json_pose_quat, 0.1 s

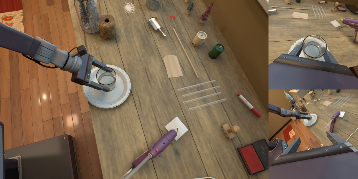R 444 -167 1020, 21 77 -61, 86 -44 -26, 110. L 555 256 839, 69 -24 -68, -34 -94 0, 78. Camera 527 -42 1477, 18 33 -93, 96 -28 9
{"right": {"position": [0.444, -0.167, 1.020], "rotation": [0.324, -0.792, -0.420, -0.303], "gripper": 0.110}, "left": {"position": [0.555, 0.256, 0.839], "rotation": [0.067, 0.902, -0.157, 0.396], "gripper": 0.078}}

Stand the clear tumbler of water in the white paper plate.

{"left": {"position": [0.551, 0.259, 0.822], "rotation": [0.067, 0.902, -0.158, 0.396], "gripper": 0.068}}
